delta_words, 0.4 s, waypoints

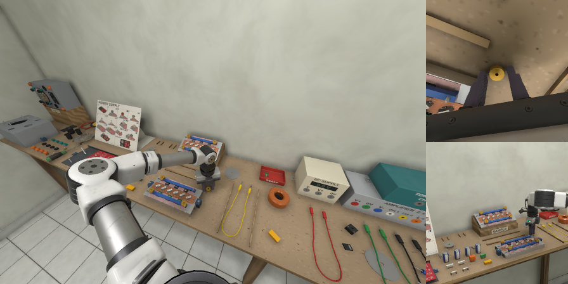R -24 615 446, 0 100 0, 97 0 23, 34. Base. Camera 636, 0 59 81, 100 0 0

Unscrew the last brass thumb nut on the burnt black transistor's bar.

R left 25 up 75 away 4 cw 28 B500500500
